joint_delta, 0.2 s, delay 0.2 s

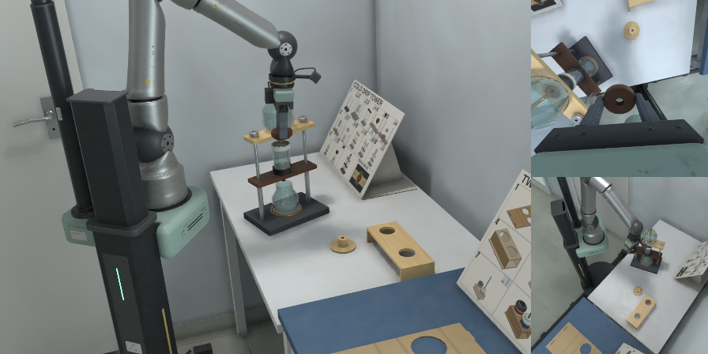R joints 6 4 -45 125 4 57 7, 266 -262 342, -4 7 -100, -88 -48 0, 57. Torso joints 549. Base. Camera -1237 -926 954, 82 40 -41, 40 -91 -9

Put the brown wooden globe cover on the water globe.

R442476551389488624623488 B500500500
